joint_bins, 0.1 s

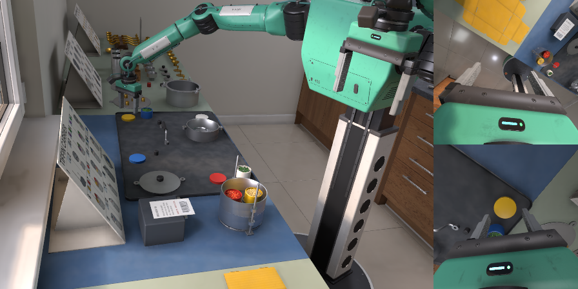R joints 65 72 -108 48 -65 55 -52, 456 -799 815, 0 0 -100, 36 -93 0, 72. L joints 112 59 -87 104 -73 107 -132, 532 330 1287, 0 0 -100, 0 -100 0, 110. Torso joints 736. Base. Camera 1168 691 1504, -57 -68 -46, -80 60 10

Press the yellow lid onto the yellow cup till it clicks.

127 127 128 126 129 128 127 168 128 128 128 128 128 128 128 255 128 128 128 128
